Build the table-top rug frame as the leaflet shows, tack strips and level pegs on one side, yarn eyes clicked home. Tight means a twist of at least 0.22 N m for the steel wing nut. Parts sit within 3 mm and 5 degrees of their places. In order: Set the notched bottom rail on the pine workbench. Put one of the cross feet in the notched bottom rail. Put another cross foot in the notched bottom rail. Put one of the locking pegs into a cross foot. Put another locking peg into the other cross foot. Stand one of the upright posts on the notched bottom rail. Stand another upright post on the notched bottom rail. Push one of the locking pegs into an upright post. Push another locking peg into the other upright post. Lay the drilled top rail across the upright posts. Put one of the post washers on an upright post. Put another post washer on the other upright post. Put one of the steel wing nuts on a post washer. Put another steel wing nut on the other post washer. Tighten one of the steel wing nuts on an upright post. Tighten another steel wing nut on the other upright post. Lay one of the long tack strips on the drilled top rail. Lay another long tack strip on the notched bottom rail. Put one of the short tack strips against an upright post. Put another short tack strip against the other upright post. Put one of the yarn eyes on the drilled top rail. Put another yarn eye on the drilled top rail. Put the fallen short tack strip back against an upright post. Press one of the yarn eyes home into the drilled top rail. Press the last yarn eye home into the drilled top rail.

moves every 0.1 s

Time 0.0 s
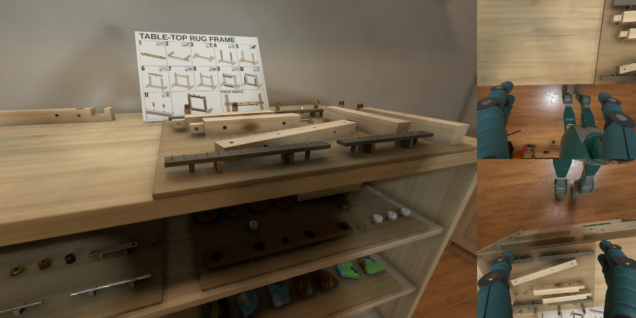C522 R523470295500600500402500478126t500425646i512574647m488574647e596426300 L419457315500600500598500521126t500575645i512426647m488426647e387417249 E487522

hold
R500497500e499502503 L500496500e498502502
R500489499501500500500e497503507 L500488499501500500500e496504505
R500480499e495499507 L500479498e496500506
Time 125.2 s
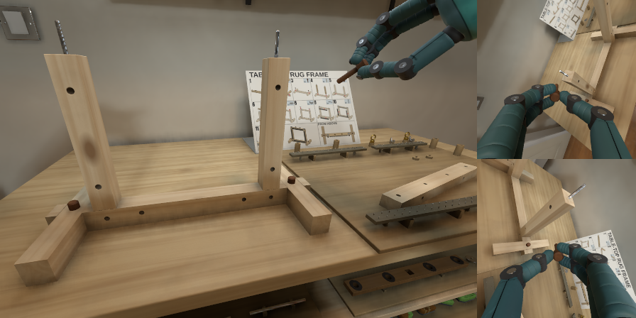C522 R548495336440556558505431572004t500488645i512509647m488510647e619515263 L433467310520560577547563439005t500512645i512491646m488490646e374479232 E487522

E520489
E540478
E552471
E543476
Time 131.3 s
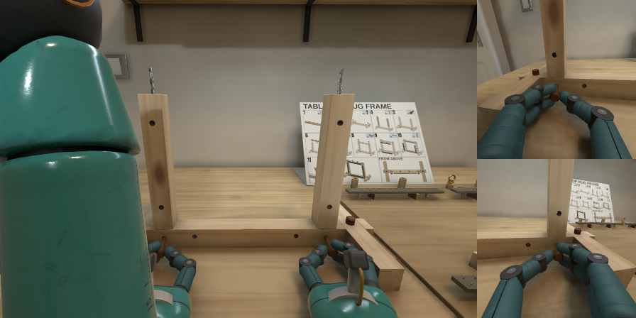C515 R539559324522508597597491478004t500488645i512509647m488511646e573554208 L470559322477508597597511522005t500512645i512491646m488490646e467484286 E500515

R502501503 L498502503e496502501
R501501503 L499501503e498501500
R501502502 L499501502e498501500
R501502502 L499501502e498501500
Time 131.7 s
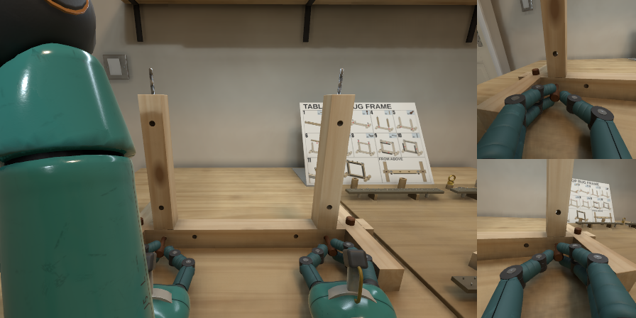C515 R540559325522508597597491478004t500488645i512509647m488511646e573554209 L470560323477508597597511522005t500512645i512491646m488490646e466485286 E500515

R500501502 L500501502e499502501
L501500501e500501500
R499500501 L501500501
R500499501
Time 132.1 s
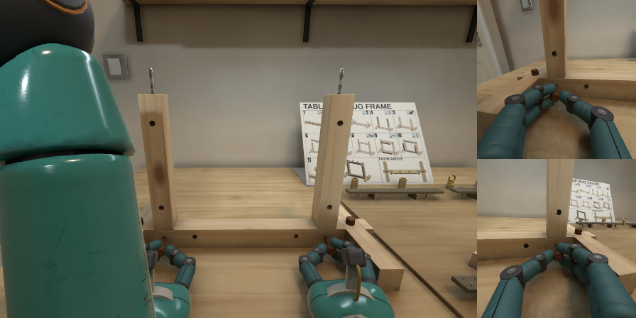C515 R540559326522508597597491478004t500488645i512509647m488511646e573554210 L470560324477508597597511522005t500512645i512491646m488490646e465485287 E500515

R501500501500501500500 L499501501
R501500502 L499500502500499500500
L499500502
hold
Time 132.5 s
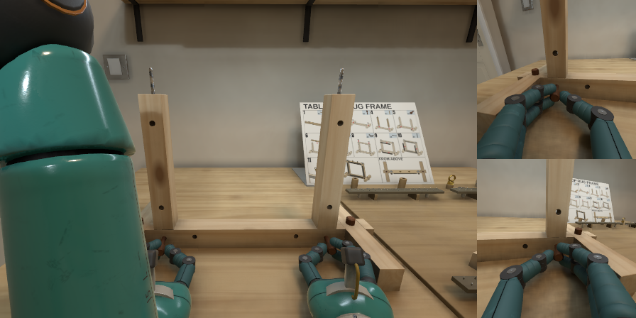C515 R540559326523508597597491477004t500488645i512509647m488511646e572554210 L470560324476508597597511523005t500512645i512491646m488490646e465485287 E500515

hold
R501500501499502500500 L500500501499498500500i500505499m500509497
R501501502499503500500t500507497i500496498m500493497 L499501502499497500500t500492497i500503499m500508497
R502501502499503500500t500506498i500497499 L498501503499496500500t500493497m500507497
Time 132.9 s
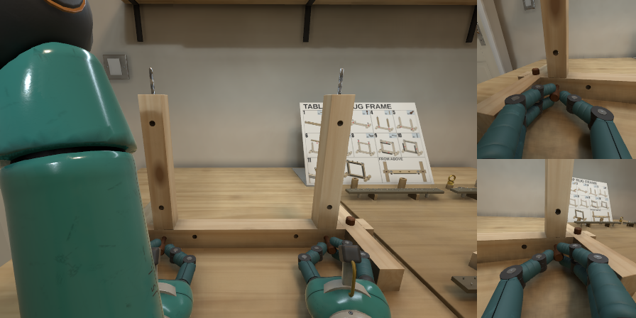C515 R540560327526509596596491475005t500488645i512509647m488511647e571555211 L469560325473509596596511526005t500512645i512491647m488490647e465484287 E500515

R503501502498504500500t500505498m500494498 L498501503498495500500t500494498i500503499m500506498
R503500504498504500500i500498499 L498500503498495500500t500495498i500502499
R501501505499503500500t500505498m500495498 L498500504499496500500
R501501505t500505498 L498501506t500496498
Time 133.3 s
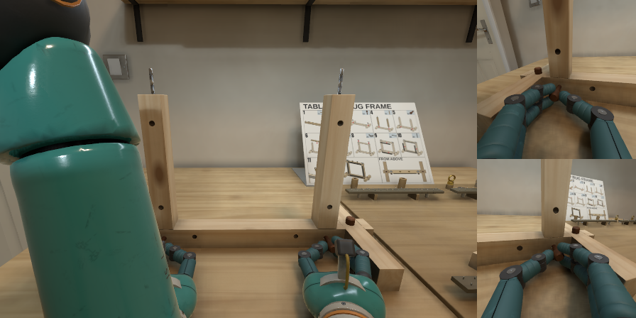C515 R541560328530511595595490471006t500488645i512510647m488511647e568555212 L469560326468511594594511531005t500512645i512490647m488489647e464484287 E500515

R501500506500501500500 L499501507t500496499
R500500506t500504498 L500500506t500496499m500506497
R500500505 L500499505
R500500503i500498499 L500500503
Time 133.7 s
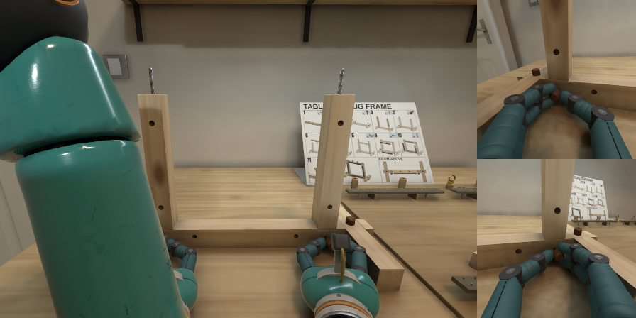C515 R541560330531511594595490470006t500487645i512510647m488511647e567555214 L468560329467511594594511531006t500513645i512490647m488490647e464484287 E500515

Lm500505498
hold
L500500500
Rt500503499m500497498 Lt500496499i500502500m500504499
Rt500501500i500499500m500499500 Lt500499500i500501500m500501500
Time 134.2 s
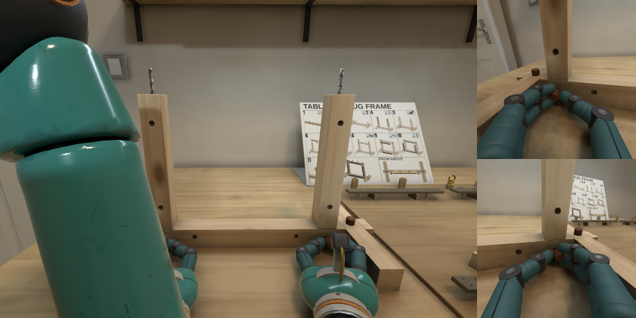C515 R541560331531511595595490470006t500487645i512510647m488511647e567555215 L468560329467511594594511531007t500513645i512490647m488490647e464484287 E500515

Rt500499500i500501500m500501500 Lt500501500i500499500m500499500
Rt500498500i500502500m500502500 Lt500502500i500498500m500498500
Rt500497500i500503500m500503500 Lt500503499i500497499m500497499
Li500497499m500497499
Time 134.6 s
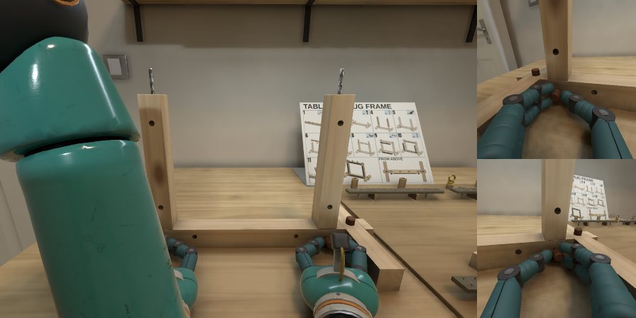C515 R541560331531511594595490470010t500485645i512512647m488513647e567555215 L468560329467511594594511531010t500515646i512488648m488488647e464484287 E500515

Ri500502500 Lt500502500
Lt500500501i500497500m500498500
Rt500499500
R500499497 L501500496i500499500
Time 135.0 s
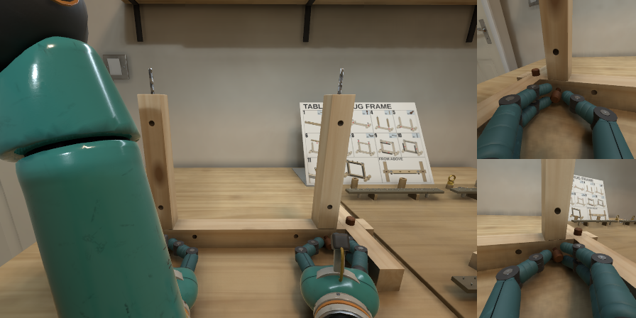C515 R541560331531511594595490470013t500484645i512514647m488515647e567555215 L468560329467511594594511531015t500517646i512485647m488485646e464484287 E500515

R499499493t500499500 L501499492
R497498490t500501500i500502500 L504497491
R495496491t500501500 L506495493
R493495496 L507494497
